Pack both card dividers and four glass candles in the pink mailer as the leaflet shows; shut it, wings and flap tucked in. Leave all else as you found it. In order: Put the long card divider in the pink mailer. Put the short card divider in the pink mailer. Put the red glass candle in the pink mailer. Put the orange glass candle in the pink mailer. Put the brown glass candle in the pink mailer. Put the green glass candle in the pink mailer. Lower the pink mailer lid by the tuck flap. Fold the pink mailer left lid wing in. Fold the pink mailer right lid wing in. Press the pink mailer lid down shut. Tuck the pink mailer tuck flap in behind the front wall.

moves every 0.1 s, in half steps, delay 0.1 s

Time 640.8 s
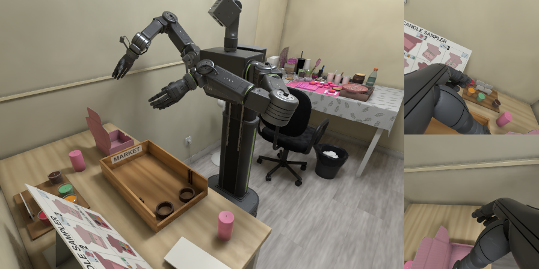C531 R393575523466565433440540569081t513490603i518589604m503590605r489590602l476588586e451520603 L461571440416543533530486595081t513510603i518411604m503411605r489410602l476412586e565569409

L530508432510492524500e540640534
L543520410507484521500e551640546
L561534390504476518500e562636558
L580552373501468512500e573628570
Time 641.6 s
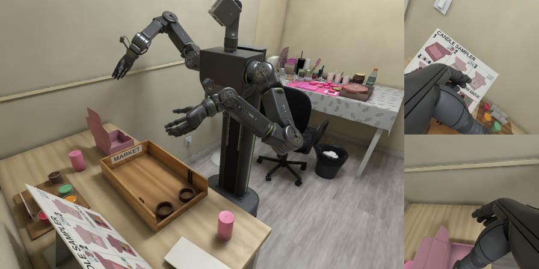C531 R393575523466565433440540569081t513490603i518589604m503590605r489590602l476588586e451520603 L477581409405527516513486598081t513510603i518411604m503410605r489410602l476412586e584609425

L685610376486448472500e604554606
L699608392484450465500e604538606
L709600408483452459500e601520604
L714588423483454453500e598506599
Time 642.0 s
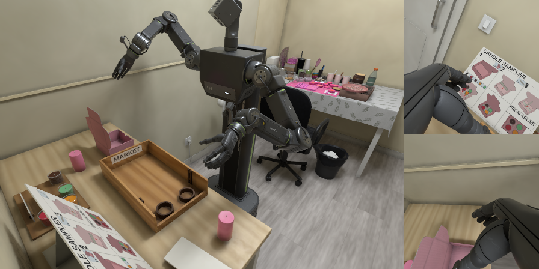C531 R393575523466565433440540569081t513490603i518589604m503590605r489590602l476588586e451520603 L505598388409539489485494599081t513510603i518411604m503410605r489410602l476412586e602619441

L714574439482458449500e593492594
L709560455484462446500
L698544468484468446500
L682528479486472448500
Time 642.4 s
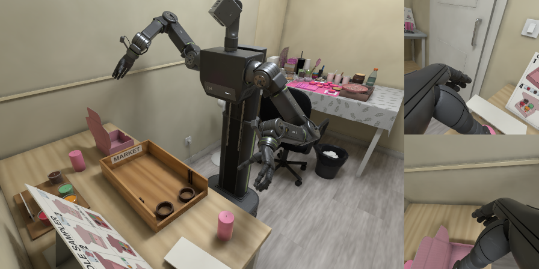C531 R393575523466565433440540569081t513490603i518589604m503590605r489590602l476588586e451520603 L539612375427558465464510593081t513510603i518411604m503410605r489410602l476412586e617619456

L665514487487476450500e563462562
L644504494487480454500e555460551
L622498497491484459500e546462541
L600494498492486465500e536468533
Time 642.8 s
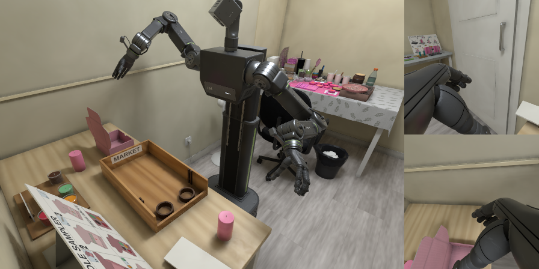C531 R393575523466565433440540569081t513490603i518589604m503590605r489590602l476588586e451520602 L570616372453573450457530585081t513510603i518411604m503410605r489410602l476412586e628613467

L576492499494490473500e526474525
L553492500496492480500e518480516
L531494501497496488500
hold
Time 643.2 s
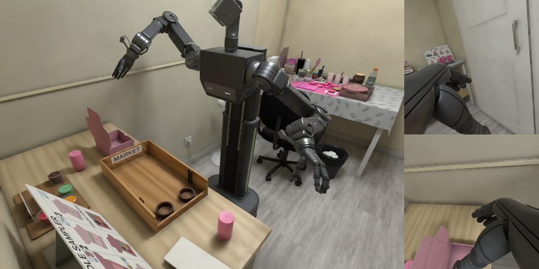C531 R393574523466565433440540569081t513490603i518589604m503590605r489590602l476588586e451520602 L582615371466577446457539582081t513510603i518411604m503410605r489410602l476412586e633608472

hold
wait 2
R502500500
R506506492495500495500
R514514478487500487500
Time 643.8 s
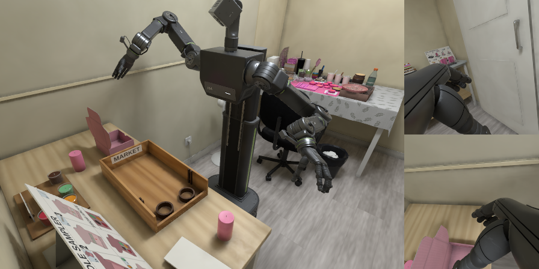C531 R393575522466565433440540569081t513490603i518589604m503590605r489590602l476588586e451520602 L583615371468577445458540581081t513510603i518411604m503410605r489410602l476412586e634608472

R525526457475500473500
R539536436462500457500e458544497
R553540416450502442500e448560497
R567538399436504426500e439580495
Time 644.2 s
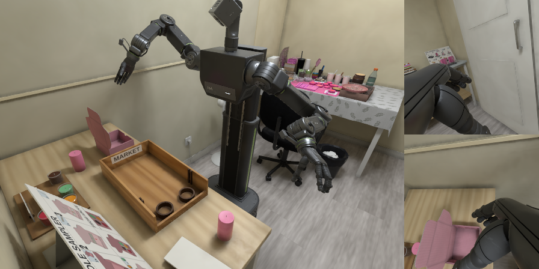C531 R398579515475560424448559562081t513490603i518589604m503590605r489590602l476588586e447524602 L583615371468577445458540581081t513510603i518411604m503410605r489410602l476412586e634608472

R581528385426510408500e433604495
R588510380416514392500e435624494
R586484382410520373500e439648491
R572454393404528358500
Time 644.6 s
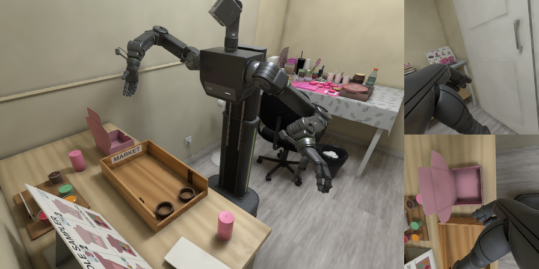C531 R411582496493531405491594532081t513490603i518589604m503590605r490590602l476588586e437538601 L583615371468577445458540581081t513510603i518411604m503410605r489410602l476412586e634608472

R550426415400532340500e468686495 Le500498498
R528398440394534329500e491698498
R497382476389536324500e516702500
R452388523392544321500e544696504
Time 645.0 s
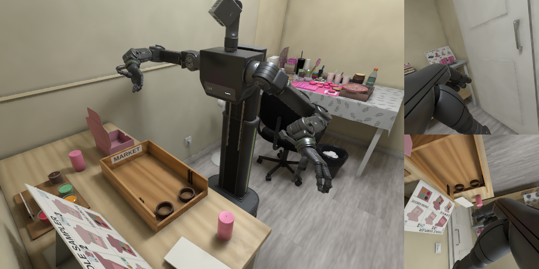C531 R420569481482485403569568476081t513490603i518589604m503590605r490590602l476588586e430564600 L583615371468577445458540581081t513510603i518411604m503410605r489410602l476412586e634608472

R403422571399554318500e575690516
R367480618413560315500e606680523
R352546652425560314500
R364610678438558315500e655642531
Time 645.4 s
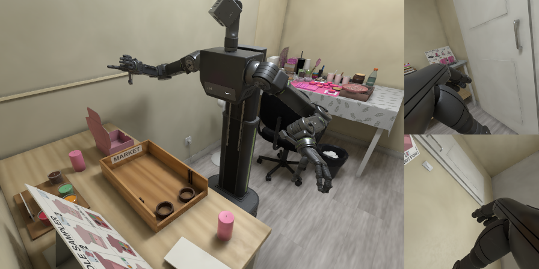C531 R407556489439476424579476444081t513490603i518589604m503590605r490590602l476588586e439593602 L583615371468577445458540581081t513510603i518411604m503410605r489410602l476412586e634608472

R395658690447554321500e671618531
R445688691457546327500e681592529
R496698681462538340500e684566526
R542686667465530354500e683544520
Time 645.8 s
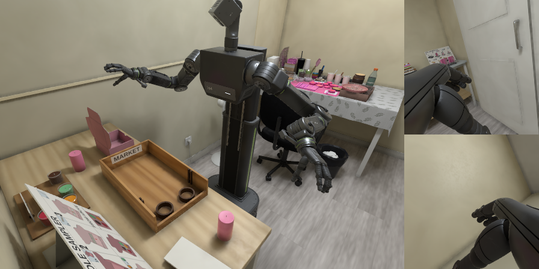C531 R387582522424538448489412453081t513490603i518589604m503590605r490590602l476588586e464612608 L583615371468577445458540581081t513510603i518411604m503410605r489410602l476412586e634607472

R576664647469524370500e673522514
R596634628472518385500e659506507
R608604605476512403500e643492505
R608574586478508419500e621484501
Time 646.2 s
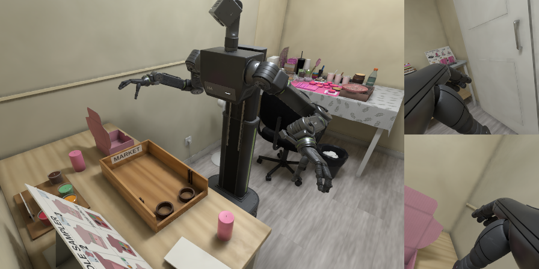C531 R399609545457572445427437473081t513490603i518589604m503590605r490590602l476588586e492617611 L584615371468577445458540581081t513510603i518411604m503410605r489410602l476412586e634608472

R597552566481506435500e600480500
R581534549484504448500e578480499
R559520534488502464500e555482500
R537510520493500477500e533488501
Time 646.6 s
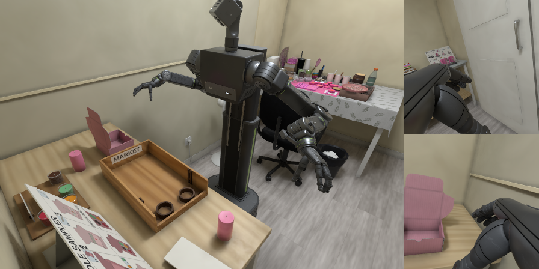C531 R415618555482576438409463482081t513490603i518589604m503590605r490590602l476588586e510615610 L584615371468577445458540581081t513510603i518411604m503410605r489410602l476412586e634608472

hold
hold
hold
hold
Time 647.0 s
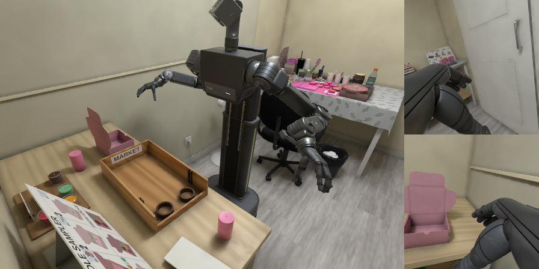C531 R418619557487576436406469483081t513490603i518589604m503590605r490590602l476588586e514614610 L584615371468577445458540581081t513510603i518411604m503410605r489410602l476412586e634608472

hold
B501500497
B503500489
B505499480
R498502498 B507499471
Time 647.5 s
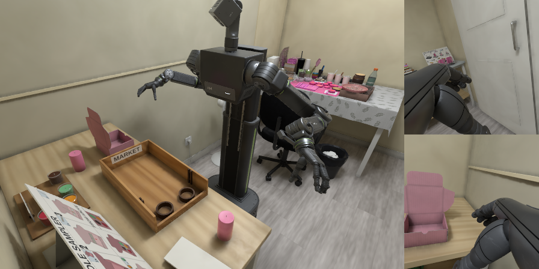C531 R419618560486576436406469485081t513490603i518589604m503590605r490590602l476588586e514614610 L580615370467577446459540582081t513510603i518411604m503410605r489410602l476412586e633608470

B510499462
B512498454
B514498447
B515498440
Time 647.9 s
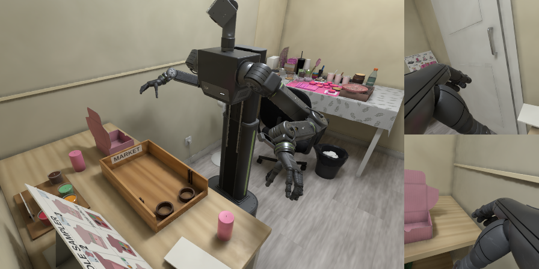C531 R419619572478576439405469496081t513490603i518589604m503590605r490590602l476588586e520614611 L556615364460577451470540587081t513510603i518411604m503410605r489410602l476412586e622608458

B517497434
B518497429
B519497425
B520497422
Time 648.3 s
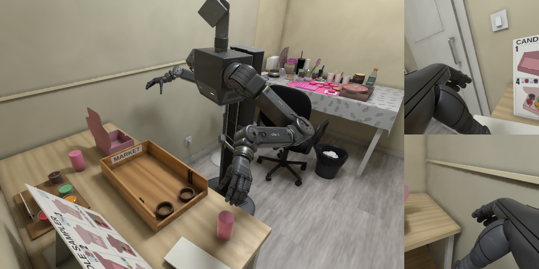C531 R423619589467576444406469513081t513490603i518589604m503590605r490590602l476588586e530614609 L520615360452577458486540591081t513510603i518411604m503410605r489410602l476412586e600608440

B521496421
B521496420
B520496420
B520497421
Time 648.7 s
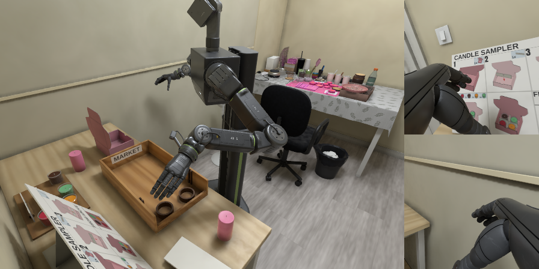C531 R432619611455576453412469535081t513490603i518589604m503590605r490590602l476588586e541614605 L472615366444577471508540591081t513510603i518411604m503410605r489410602l476412586e568608424

B520497423
B519497427
B517497431
B516497436
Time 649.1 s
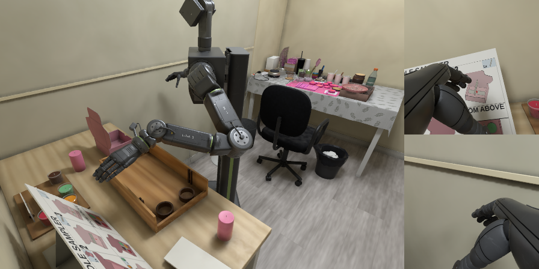C531 R448619632444576466424469557081t513490603i518589604m503590605r490590602l476588586e551614598 L423615385438577487531540586081t513510603i518411604m503410605r489410602l476412586e535608416

L502498502 B515497443
B513498450
B511499457
B509499465
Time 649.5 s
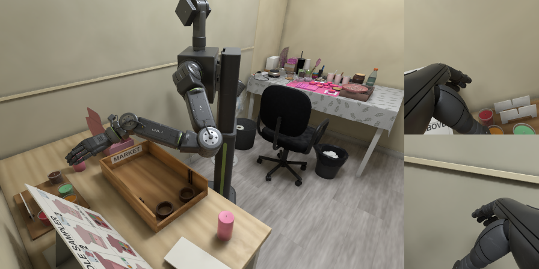C531 R461619643439576476435470569081t513490603i518589604m503590605r490590602l476588586e557614592 L394615404437577497545540580081t513510603i518411604m503410605r489410602l476412586e509608415

B506499475
B504499484
B502500492
hold
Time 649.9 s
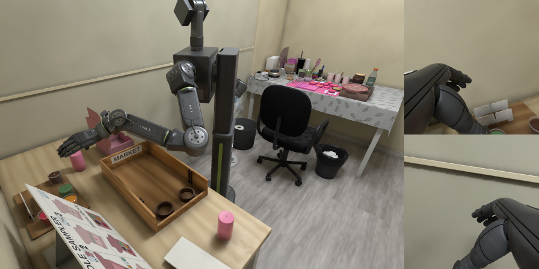C531 R467619647438576480439469573081t513490603i518589604m503590605r490590602l476588586e560614589 L384615412437577502551540576081t513510603i518411604m503410605r489410602l476412586e497608417

hold
hold
hold
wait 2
Lr500504501
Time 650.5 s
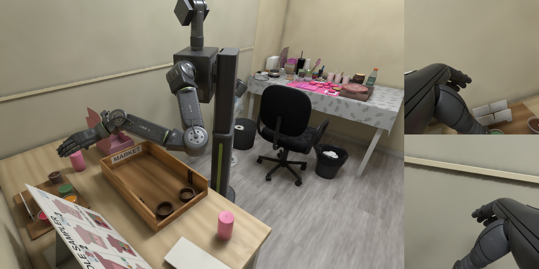C531 R467619647438576481440469574081t513490603i518589604m503590605r490590602l476588586e560614589 L384615413437577502551540576081t513510603i518411604m503410605r489410602l476412586e497608417

Li501500500m501500500r500524499l501513505
Li502500500r501550481l504539502
Lm502500500r502548459l506552481
Lr502527458l504538461
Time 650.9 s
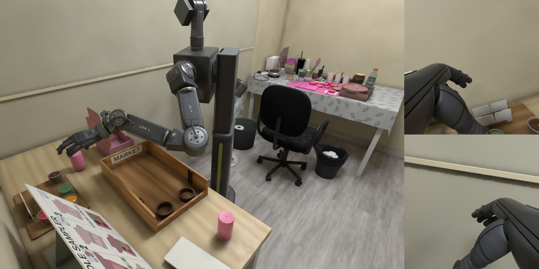C531 R467619647438576481440469574081t513490603i518589604m503590605r490590602l476588586e560614589 L384615413437577502551540576081t513510603i519411604m504410605r489440599l478430591e497608417

Lr501507477l502514466
Ll500500482
Lr500500498l500500497
L491504498t500496501i500507501m500504500r500499496l500500498
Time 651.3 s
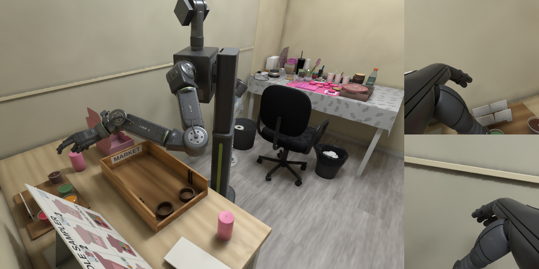C531 R467619647438576481440469574081t513490603i518589604m503590605r490590602l476588586e560614589 L384615413437577502551540576081t513511603i520411604m506410605r491467559l482467552e497608417

L473516488503502497500t500490501i500513501m500510500
L449532475506506492500t500489501i500514500m500512500
L423548460510510490500t500487500i500511500m500512500
L405560450511510487500t500488500i500512500m500512500e414462462
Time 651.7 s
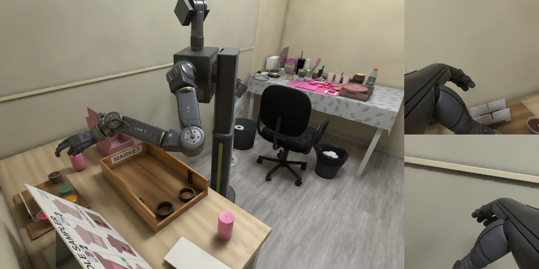C531 R468619647438576480440469574081t513490603i518589604m503590605r490590602l476588586e560614589 L380617411438578504552538576067t513502605i520424605m505420605r491466556l482467550e493607415

L394566446511512487500t500488500i500511500m500512500
L391566445511512485500t500489500i500505500m500511500
L391566445511512485500t500496500i500504500m500505500
L397562443511510485500t500497500m500504500
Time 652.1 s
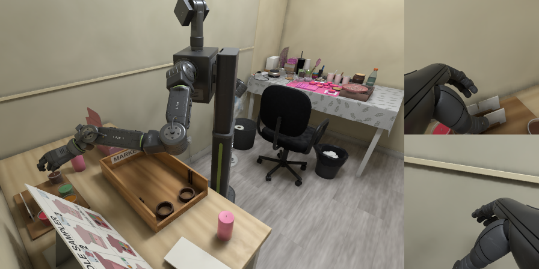C531 R467619647438576481440469574081t513490603i518589604m503590605r490590602l476588586e560614589 L362630403445582515561527574037t513486605i520436605m505436605r491466555l482467550e478601410

L407556443510508488500
L421546442506504492500t500492499i500504500m500505499r500500499l501500498
L437538449t500500499i501500500m500501500r501500500l501500500
L445534457t499500500i500499500m500499500r500500501
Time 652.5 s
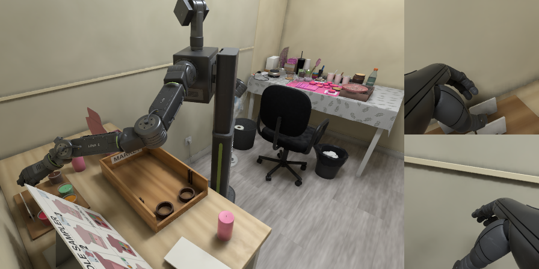C531 R467619647438576481440469574081t513490603i518589604m503590605r490590602l476588586e560614589 L347640394452585522566519572029t513481604i520440605m505440605r492466555l482467549e459593409

L452534468500500500500t500502500r500500501
L460528476
L473518488
L487508495
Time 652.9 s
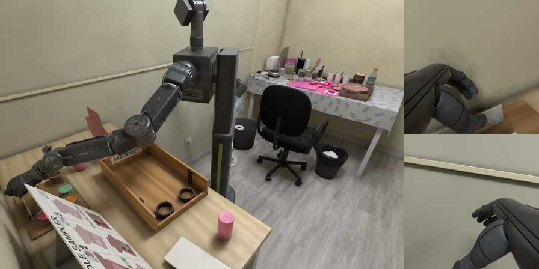C531 R467619647438576481440469574081t513490603i518589604m503590605r490590602l476588586e560614589 L340645389452585523566518573032t513483604i520438605m505438605r492466556l482467550e448596414

L496502499498500500500
hold
hold
hold
hold
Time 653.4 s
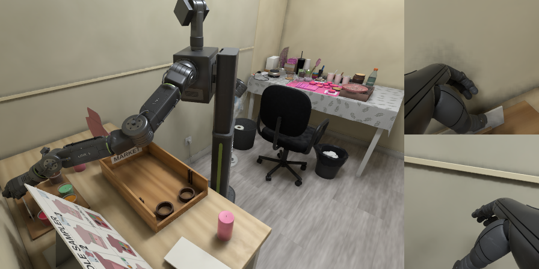C531 R467619647438576481440469574081t513490603i518589604m503590605r490590602l476588586e560614589 L339646388452585522567519572032t513483604i520438605m505438605r492466556l482467550e446597416

hold
L500496502
hold
hold
L502496502
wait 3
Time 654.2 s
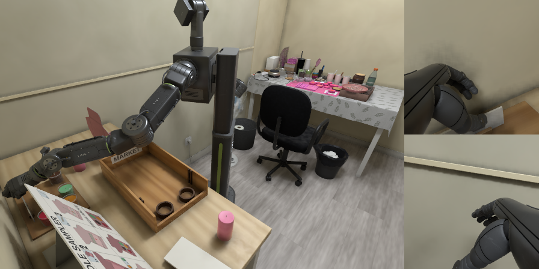C531 R467619647438576481440469574081t513490603i518589604m503590605r490590602l476588586e560614589 L339646388452585522566519572032t513483604i520438605m505438605r492466556l482467550e446597416

L500522498t500496500i500505500m500504500
L497546497m500505500
L497558497t500496500i500505500m500505500
L500552498t500497500i500505500m500505500
L500534500t500497500i500505500m500505500
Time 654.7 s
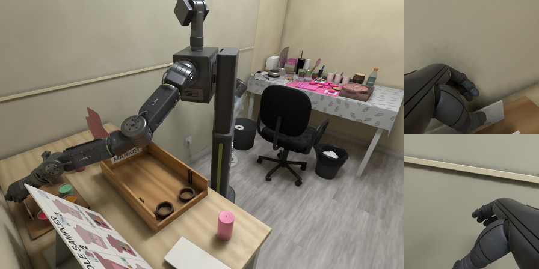C531 R467619647438576481440469574081t513490603i518589604m503590605r490590602l476588586e560614589 L339650388452585522567519572025t513480604i520443605m505442605r492466556l482467550e443599419

L500518500t500497500i500505500m500505500
Lt500497500i500505500m500505500
L502502500t500497500i500506500m500505500
Lt500497500i500506500m500505500
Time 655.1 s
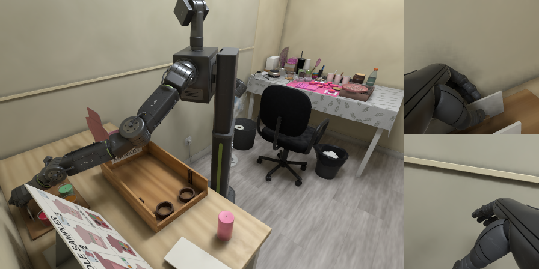C531 R467619647438576481440469574081t513490603i518589604m503590605r490590602l476588586e560614589 L338656388452585522566519572014t513476604i520449606m505449605r492466556l482467550e441601421

L502500502t500496500i500506500m500505500
L500502502i500505500m500505500
Lt500496500m500505500
Lt499496500m500503500
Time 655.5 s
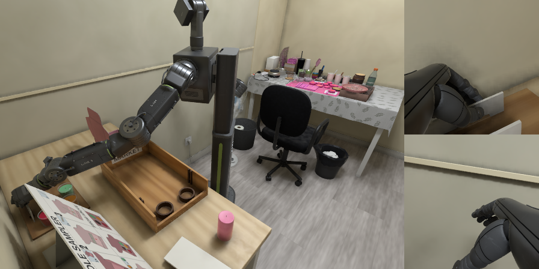C531 R467619647438576481440469574081t513490603i518589604m503590605r490590602l476588586e560614589 L338656388452585522566519572004t513472604i520456606m505455605r492466556l482467550e441601421

L502500500t499496500
Lt500497499i499505498m500502498r500500499
Lt501495498i499506498m499504498r500500497l500500498
L500486502
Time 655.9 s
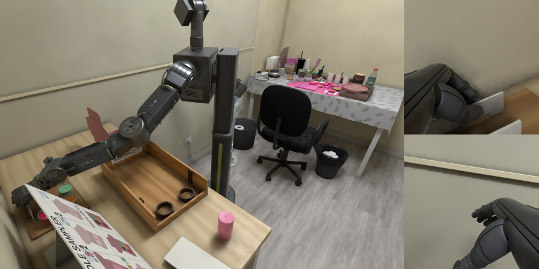C531 R467619647438576481440469574081t513490603i518589604m503590605r490590602l476588586e560614589 L338656388452585522566519572000t513470605i520457606m506457606r492466556l482467550e441601421

L500468502l500500498
L501440506m500502499r500500498l500500498
L504418516500502502500i499503499r500500498
L508400543499506504500
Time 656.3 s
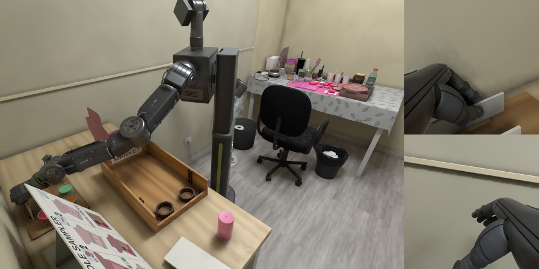C531 R467619647438576481440470574081t513490603i518589604m503590605r490590602l476588586e560614589 L338654388452585522566519572000t513471604i520459605m505459605r492466553l482467548e442600420

L510390574499510506500i499502499r500499498l500499498
L515392603499512506500
L521402622501512506500
L529416637502510502500e540462470
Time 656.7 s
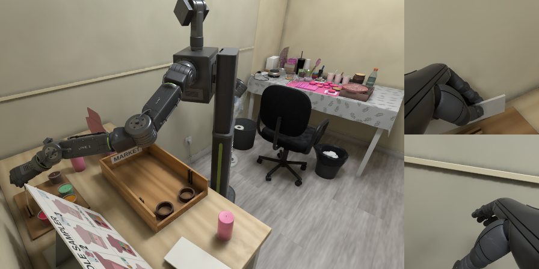C531 R467619647438576481440469574081t513490603i518589604m503590605r490590602l476588586e560614589 L339637397451584523568521570000t513471604i520460605m505458605r492465550l482466545e451594412

L535426644503508497500
L541432645505506493500
L544436642506504490500
L542440624506504488500
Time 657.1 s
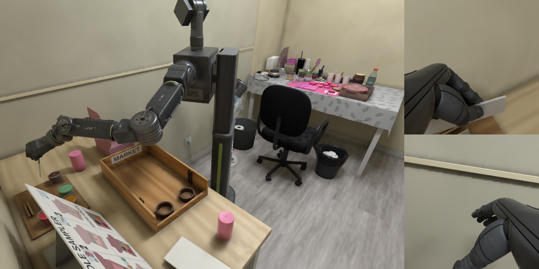C531 R467619647438576481440469574081t513490603i518589604m503590605r490590602l476588586e560614589 L344624419452584526571520567000t512471604i520461605m505458605r492465550l482466545e456589408

L537448600506502488500i500499500
L525464566
hold
hold
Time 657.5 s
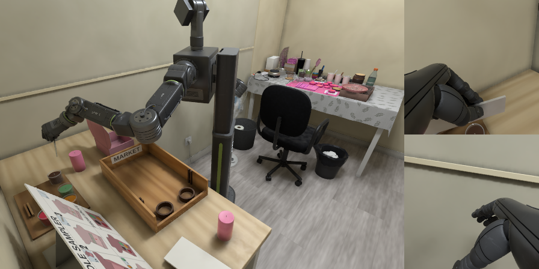C531 R467619647438576481440469574081t513490603i518589604m503590605r490590602l476588586e560614589 L350616436457586528573514567000t512471604i519460605m505458605r492465550l482466545e455587408

hold
hold
hold
B500500504
B498500518
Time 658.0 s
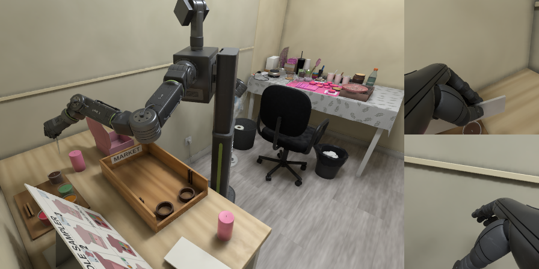C531 R467619647438576481440469574081t513490603i518589604m503590605r490590602l476588586e560614589 L351615437458586529573513567000t512471604i519460605m505458605r492465550l482466545e455587408

B497499536
Lt502493498m500503498 B496498550
B495498558
B495498558
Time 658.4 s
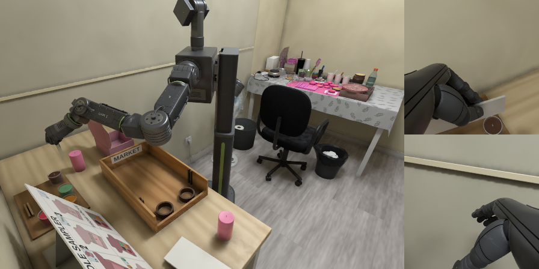C531 R459619643440576476434470569081t513490603i518589604m503590605r490590602l476588586e555614594 L359615426456586526568513572000t512471604i519460605m505458605r492465550l482466545e468587404

B496499550
B497499535
B498500517
hold
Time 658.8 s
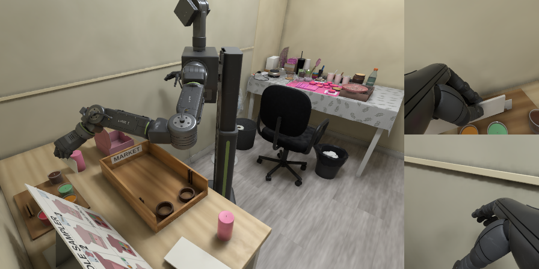C531 R442619634444576466424469557081t513490603i518589604m503590605r490590602l476588586e546614600 L380615403452586518555513583000t513471604i519460605m506458605r492465550l482466545e488587399

hold
L507490515509508494500 B500500500
L518478533520520487500
L529466555532532480500
